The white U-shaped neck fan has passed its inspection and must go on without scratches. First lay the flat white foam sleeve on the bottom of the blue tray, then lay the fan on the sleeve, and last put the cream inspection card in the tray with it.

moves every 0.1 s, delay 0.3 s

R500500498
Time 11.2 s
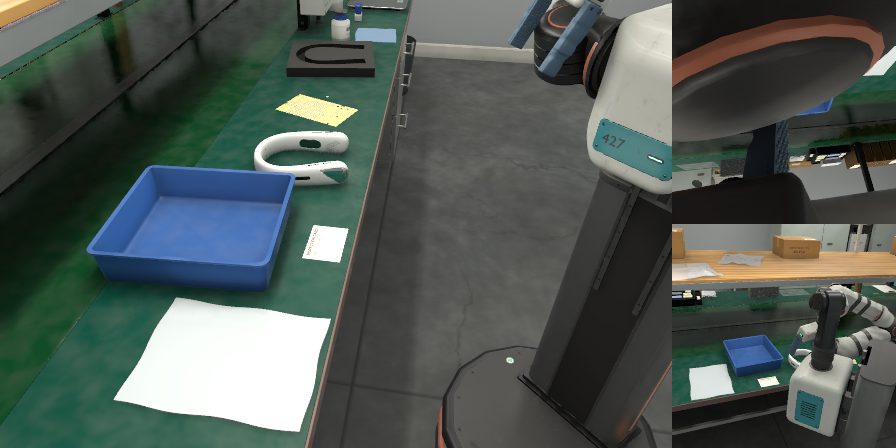C537 R567567448459591496514502401096e603543509

hold
R502500495499499498500
R505500490498498494500
R508500485496497490500
R512500480494497486500
R515499476492497482500
R519496473491497478500
R522491470489498473500
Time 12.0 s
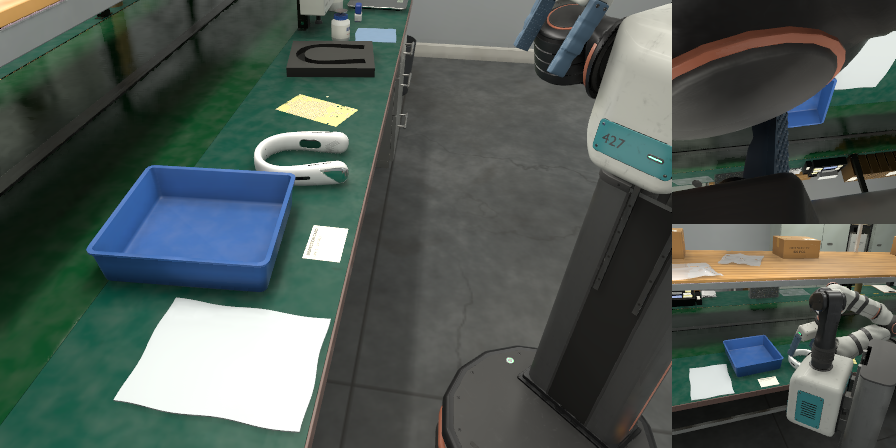C537 R570567443469595490517495402096e599539508

R524485467488500468500
R523479465489503464500
R520471463489506459500
R513463462490509455500
R501457462492512451500
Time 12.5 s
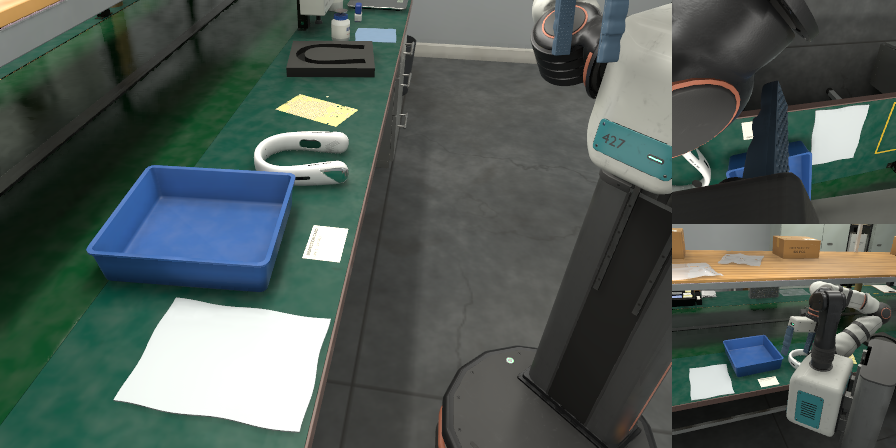C537 R581562428518594471510469405096e583531505

R486454461494515448500
R469455461497518445500
R451461462500520443500
R433472463504521442500
R415487464510523440500
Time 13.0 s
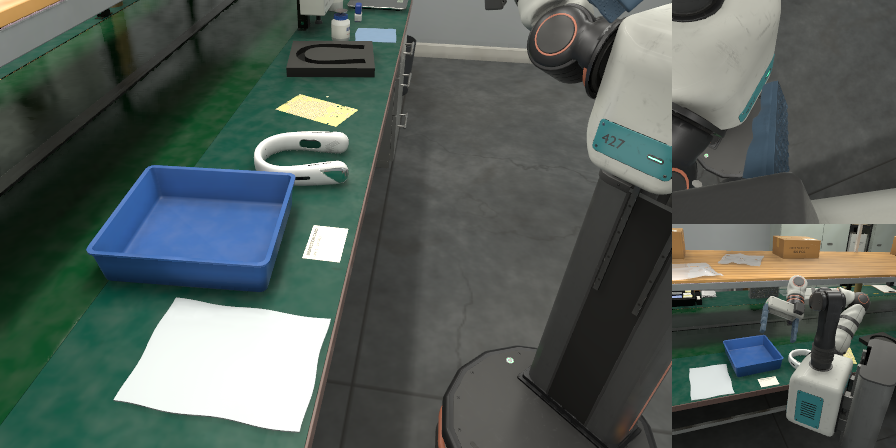C537 R581541409574543449458469414096e560532498

R396501462521527436500
R383515465528528433500
R382529474526527433500
R388541485521526436500
R398550496516525440500
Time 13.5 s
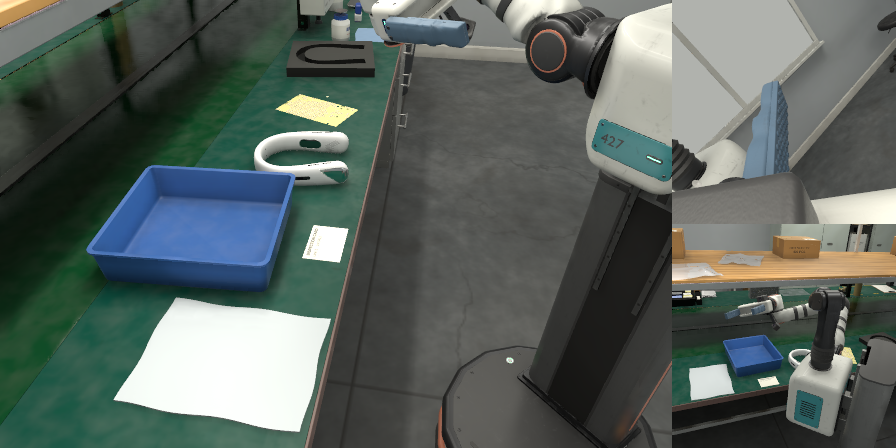C537 R529534388543477413442567454096e545536490

R410554504511524445500
R423553510507523450500
R437550514504522456500
R450546516501520463500
R461540515500518469500
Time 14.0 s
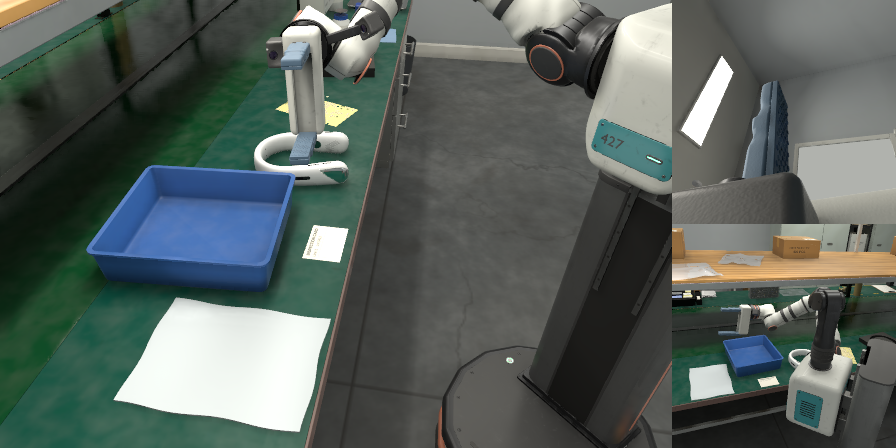C537 R480557386485488402521597485096e537533476

R470533513499515475500
R479525511499512482500
R487517508499509488500
R494508504500505493500
R499502501
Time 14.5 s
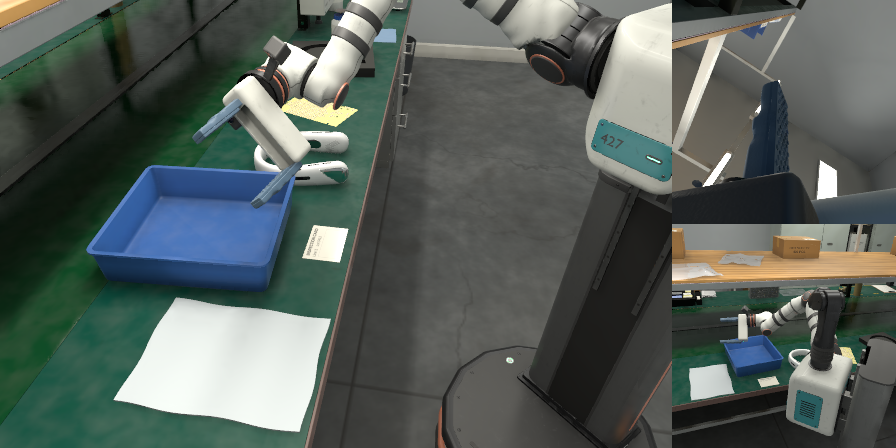C537 R456580394454508412567569471096e532535466

hold
hold
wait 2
R502499499
R503498499
hold
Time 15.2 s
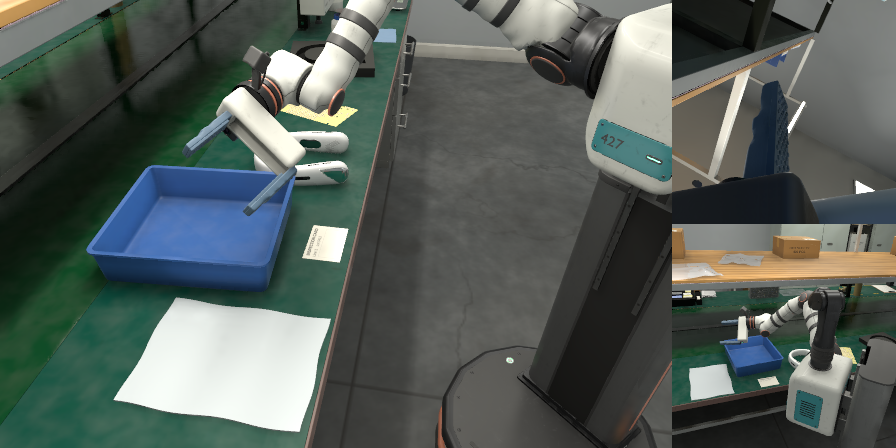C537 R453583396449512415570563467096e532535465

hold
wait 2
R500498502500501501500
R498495507501502502500
R496492513502502503500
R494491518503503503500
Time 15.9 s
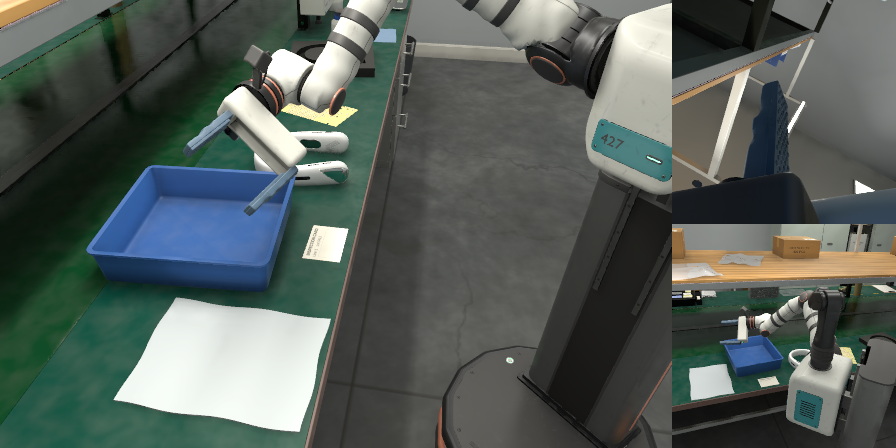C537 R453583396449512415570563467096e532535466

R492489522504504504500
R492488526505504505500
R491489530505505505500
R490490533506506505500
R490492535506507506500
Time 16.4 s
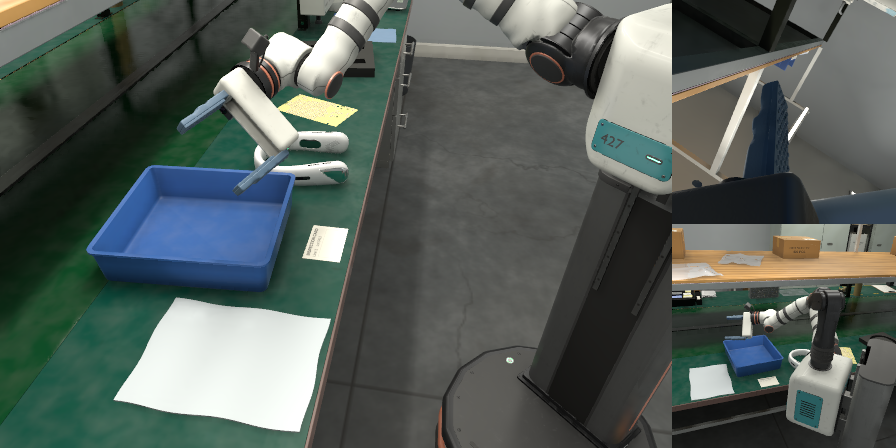C537 R449578409442514420562571467096e535538478

R491494536506507506500
R491498534507508505500
R491501532507508504500
R492505528507508504500
R492508522507508503500
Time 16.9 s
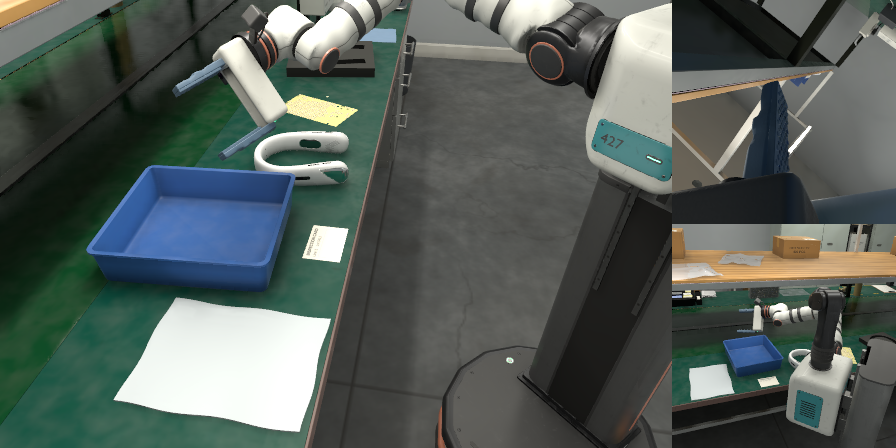C537 R443575426432516429552580469096e542552494

R492511515507508502500e501558498
R493511506506508501500
R494510496506507500500
R494508489507506499500
R495503482507505498500
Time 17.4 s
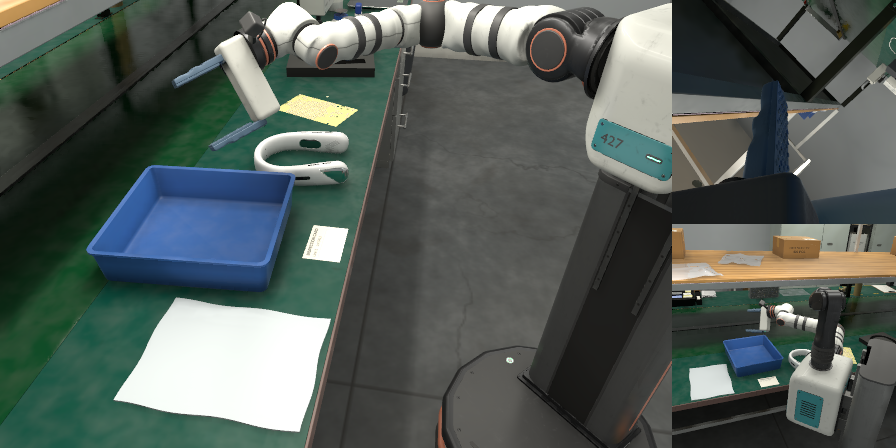C537 R439580437422522442544586473096e543580497

R497499475507504496500
R499499469504503493500
R503503462500502489500
R507509453496500485500
R512514444493498482500
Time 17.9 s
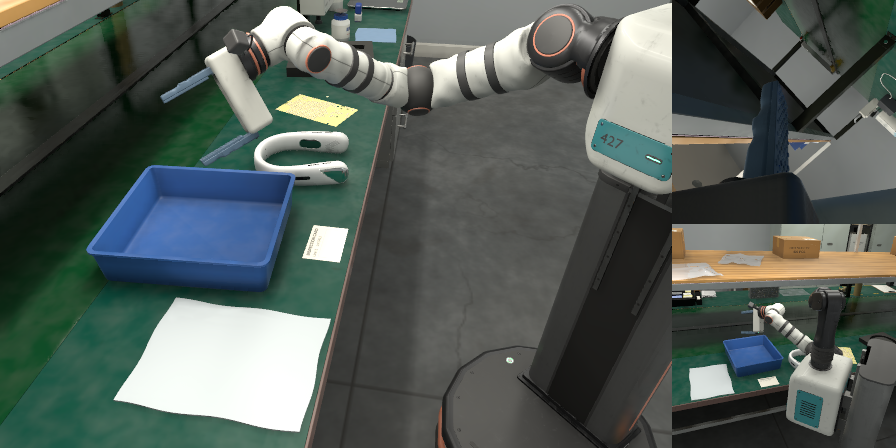C537 R436582426419533451547586480096e535600472

R517517437491496480500
R522518433490494480500
R527516434491493480500
R530512438493492481500
R531508444494492484500
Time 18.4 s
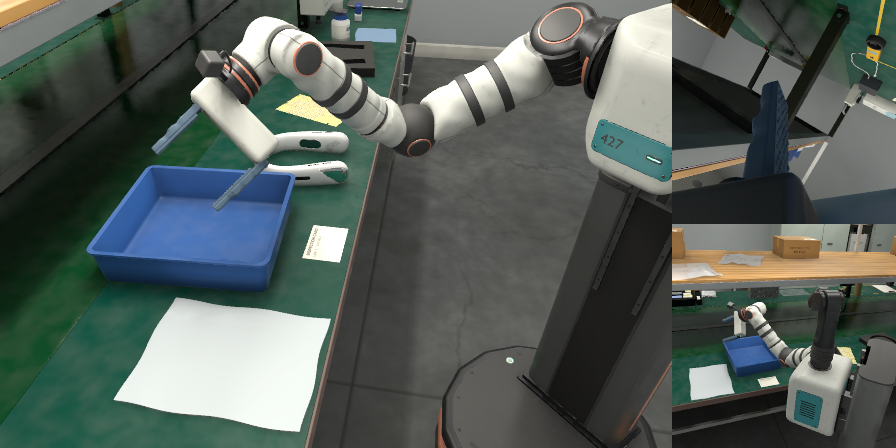C537 R444591391440553440577558474096e531601441

R530505451496493487500
R527502460497494489500
R523500469498495491500
R517500478499496494500
R511500487
